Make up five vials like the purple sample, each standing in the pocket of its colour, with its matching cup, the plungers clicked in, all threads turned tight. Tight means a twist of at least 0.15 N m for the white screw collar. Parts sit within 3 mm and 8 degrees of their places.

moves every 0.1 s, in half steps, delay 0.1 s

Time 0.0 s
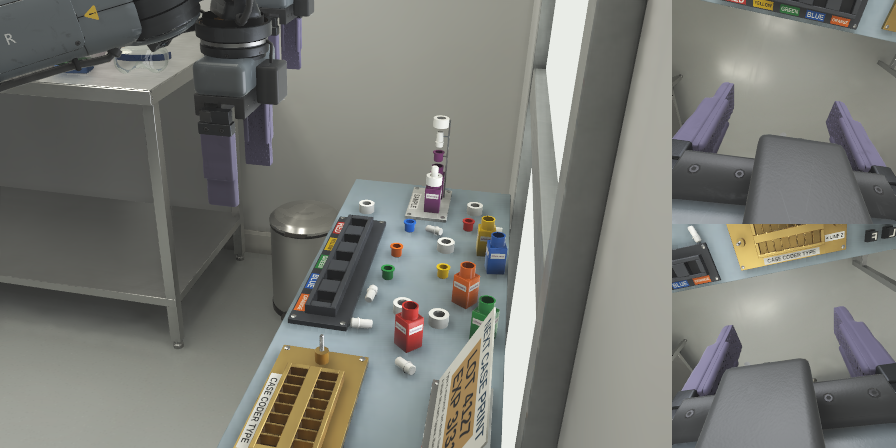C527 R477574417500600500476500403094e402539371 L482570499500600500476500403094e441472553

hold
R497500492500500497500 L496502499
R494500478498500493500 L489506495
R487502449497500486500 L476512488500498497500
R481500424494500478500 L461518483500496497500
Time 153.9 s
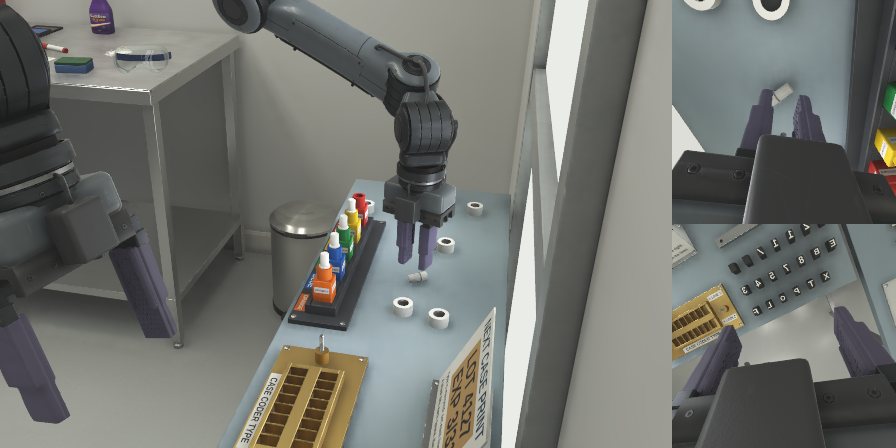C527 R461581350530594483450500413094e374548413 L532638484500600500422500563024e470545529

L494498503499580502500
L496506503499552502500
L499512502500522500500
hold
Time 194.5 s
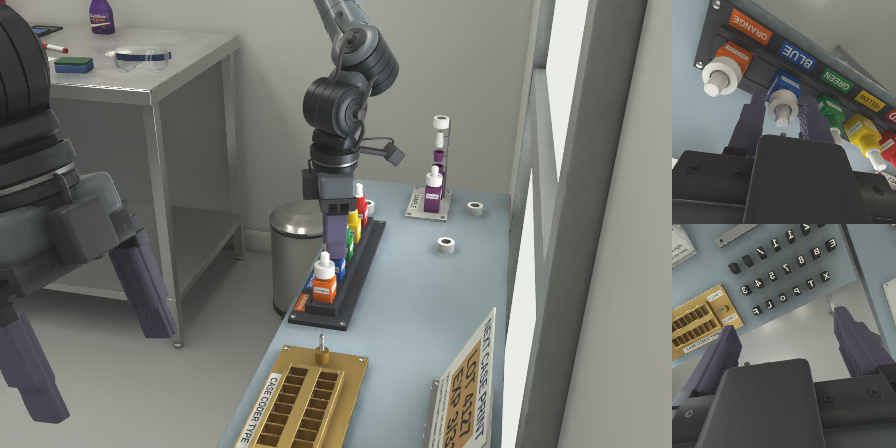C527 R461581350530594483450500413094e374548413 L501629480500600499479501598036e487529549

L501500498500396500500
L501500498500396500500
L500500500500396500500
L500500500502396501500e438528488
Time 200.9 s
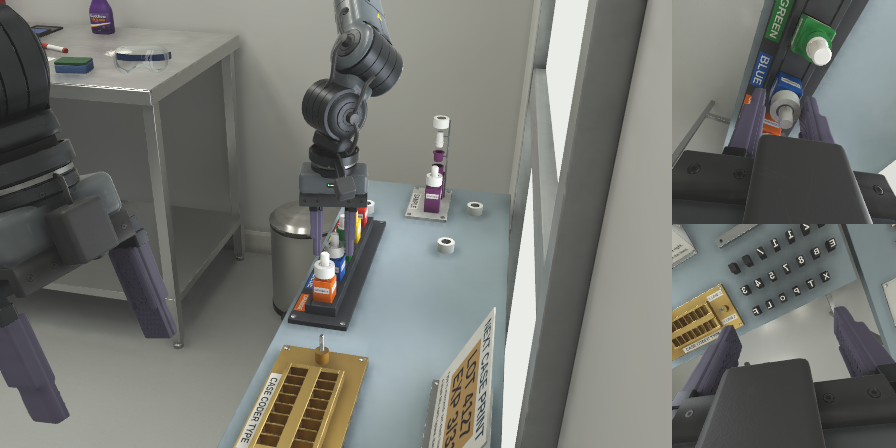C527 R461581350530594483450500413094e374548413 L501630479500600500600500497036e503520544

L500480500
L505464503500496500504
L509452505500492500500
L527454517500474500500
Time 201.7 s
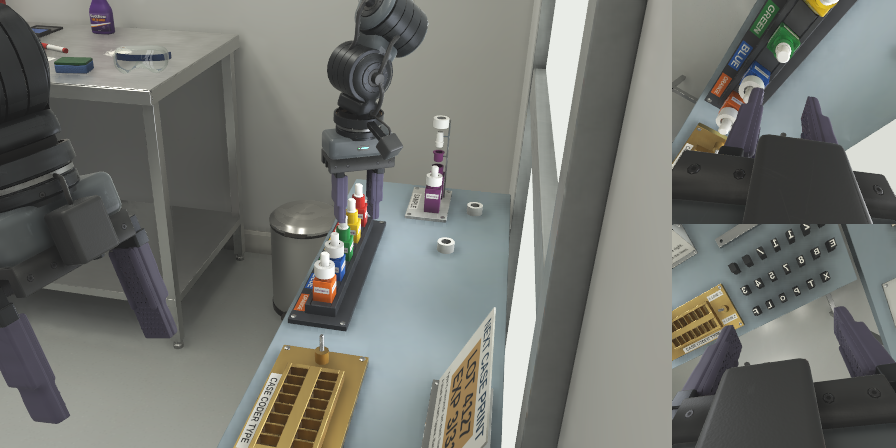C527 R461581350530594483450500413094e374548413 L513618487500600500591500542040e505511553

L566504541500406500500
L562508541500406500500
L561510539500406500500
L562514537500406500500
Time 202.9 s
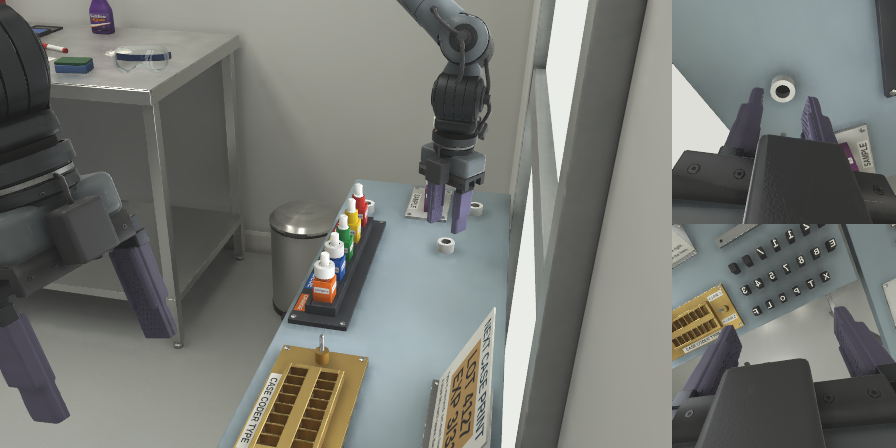C527 R461581350530594483450500413094e374548413 L548636509500600499431500572040e502520546

hold
L500502500
hold
hold
hold
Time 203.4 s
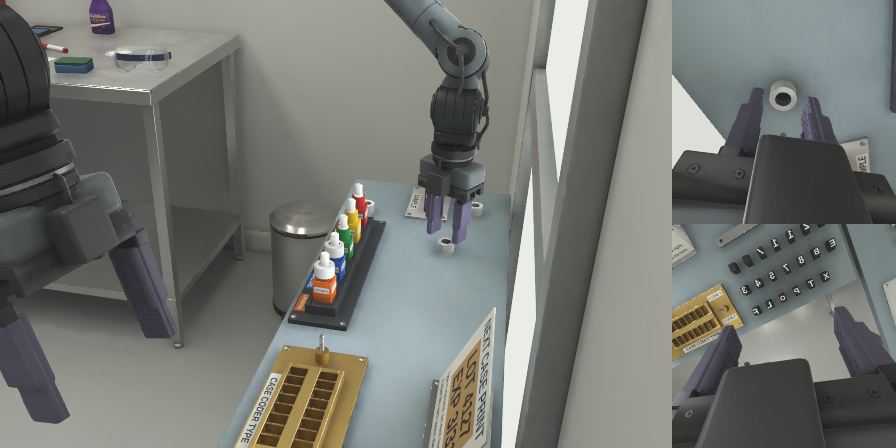C527 R461581350530594483450500413094e374548413 L548639509500600500428500569040e501522544

hold
L502500501
hold
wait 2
L500512500
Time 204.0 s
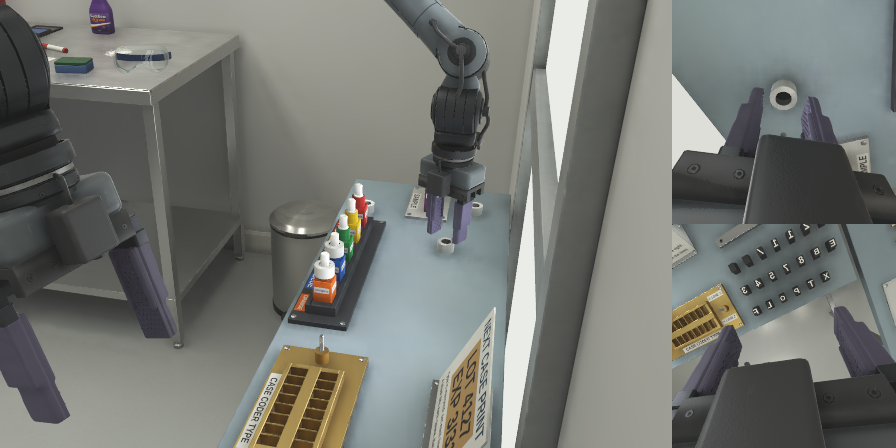C527 R461581350530594483450500413094e374548413 L548640510500600500428500569040e501522544

L500524500
L499526497499500502500
L500520500
L502510501
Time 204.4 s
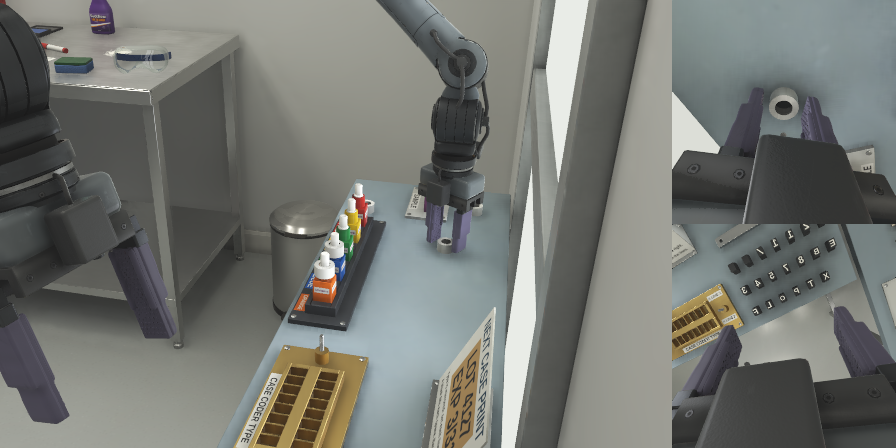C527 R461581350530594483450500413094e374548413 L548644509500600500428500569040e501524540

L500504500
hold
L500500500500500500475
hold
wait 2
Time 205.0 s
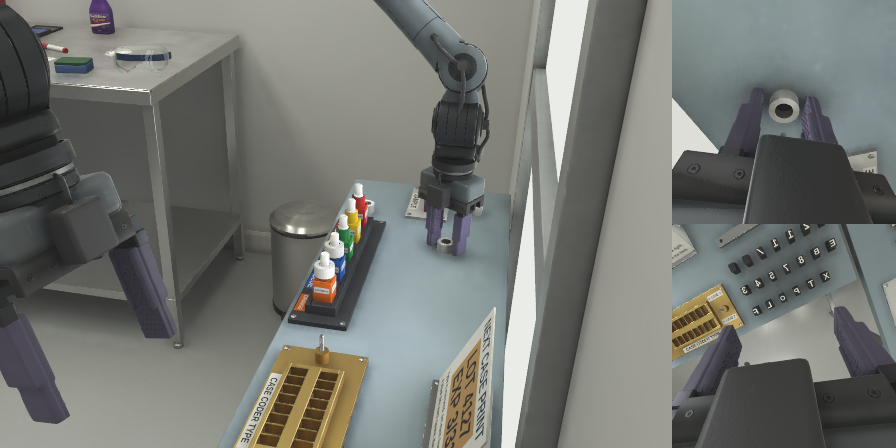C527 R461581350530594483450500413094e374548413 L548645509500600500428500569040e501525539

hold
hold
hold
hold
L500484500500494500500
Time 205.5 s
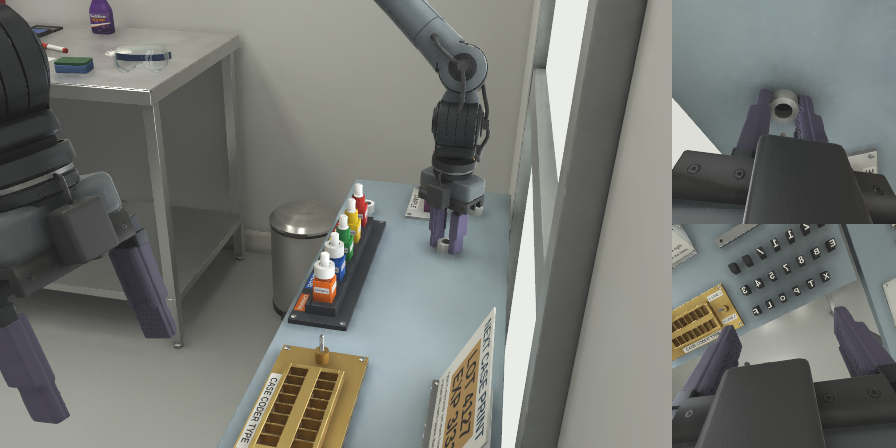C527 R461581350530594483450500413094e374548413 L548645510500600500428500569027e501525539

L500464500500482500500
L494438499501454503500
L485420494502426505500
L470420489503408504500
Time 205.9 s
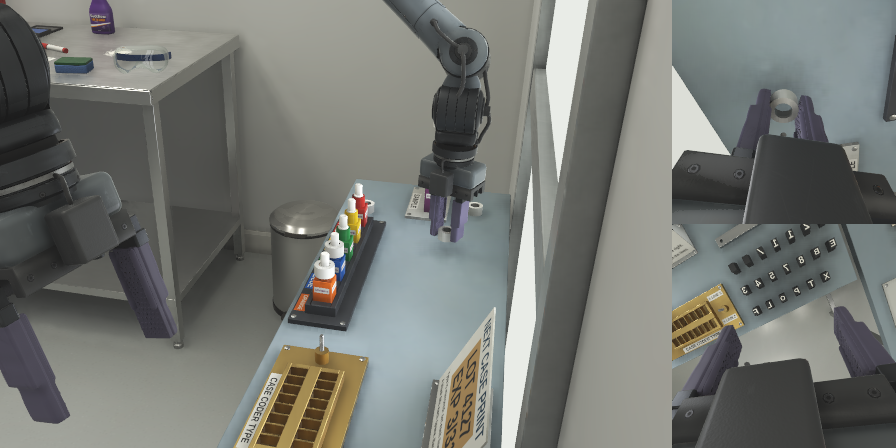C527 R461581350530594483450500413094e374548413 L548637509499600500417500555027e500522545

L454432485503398504500e465500536
L444448482504396505500e462510525
L439460479506394505500
L433470476506394505500
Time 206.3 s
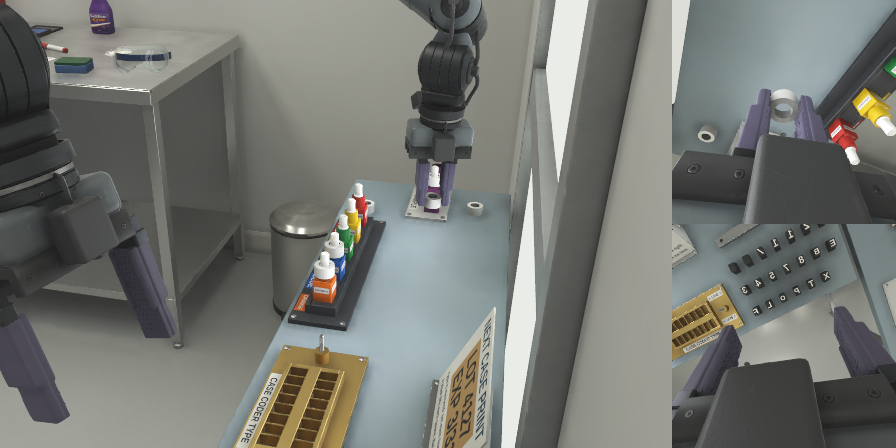C527 R461581350530594483450500413094e374548413 L537620506497600501403497474027e491522554

L429478476507394504500
L427484475507394504500
L424490474507396504500
L418498471510400503500e478508504
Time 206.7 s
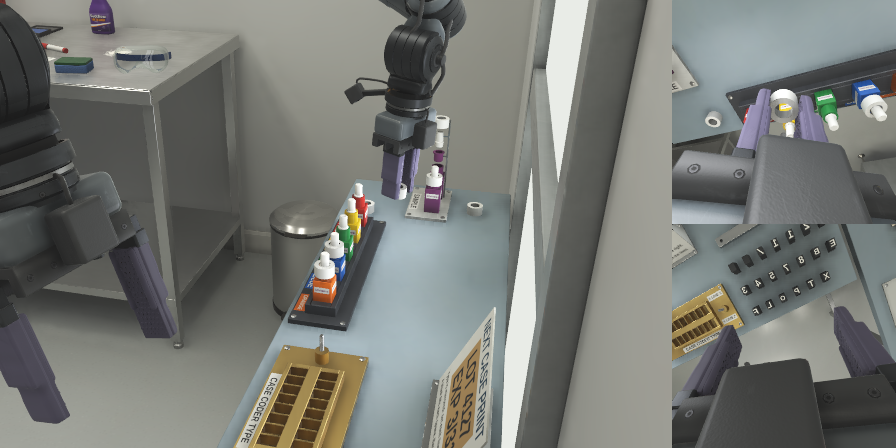C527 R461581350530594483450500413094e374548413 L524616501493600501444497417027e485526555

L414508471510406503500e503490511
L434522479508430502500e502496505
L459538488504458502500
L481542493502480501500
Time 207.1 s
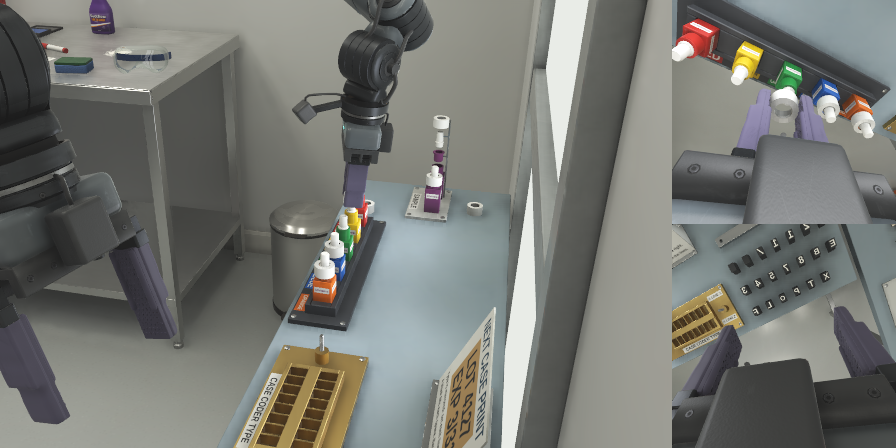C527 R461581350530594483450500413094e374548413 L506619495490599503510504401027e481528556

L494538499
L502522501
hold
hold
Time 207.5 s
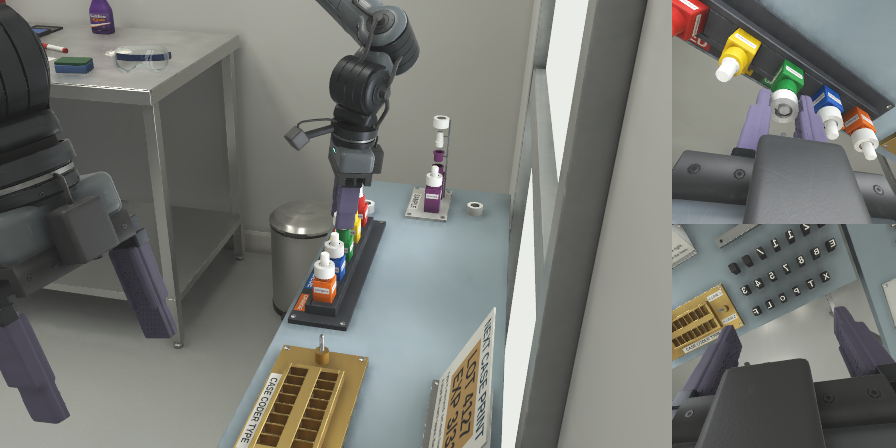C527 R461581350530594483450500413094e374548413 L504625494490599503516504401027e479529554

L501500498
L501500498499500502500
L503502499
L504504500
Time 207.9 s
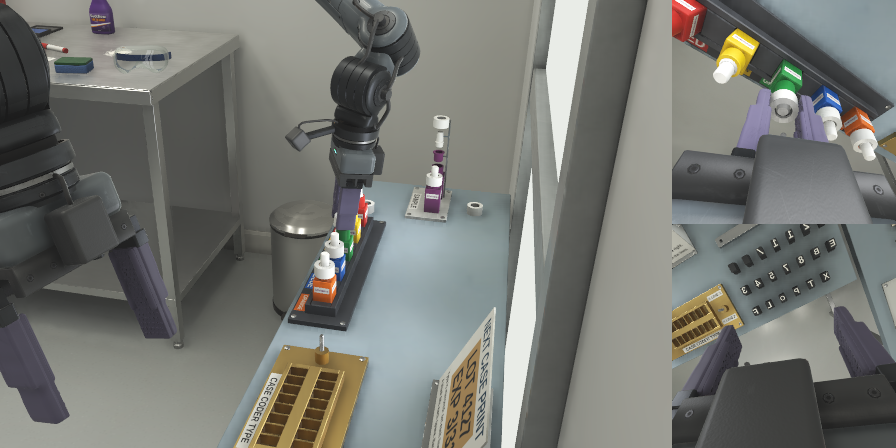C527 R461581350530594483450500413094e374548413 L505625494489599502516504401027e479529554

L501506498
L500506500
L497504501
L496504503
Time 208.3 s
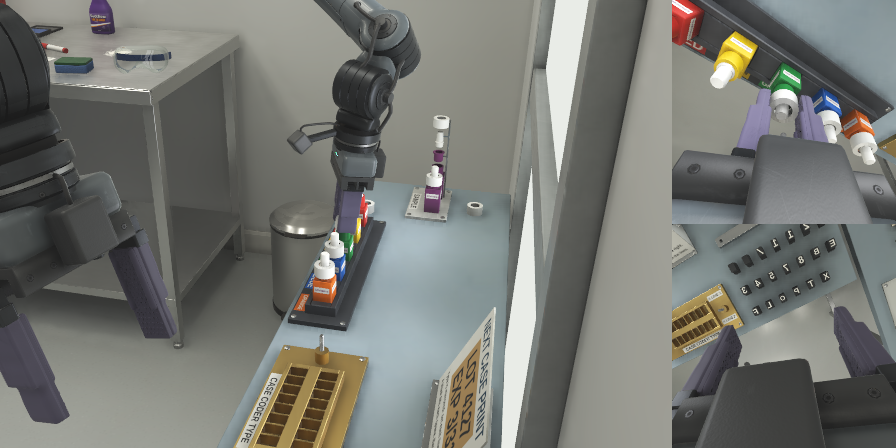C527 R461581350530594483450500413094e374548413 L505627494489599502516504401027e479530553

L497504501
L500504500
hold
hold
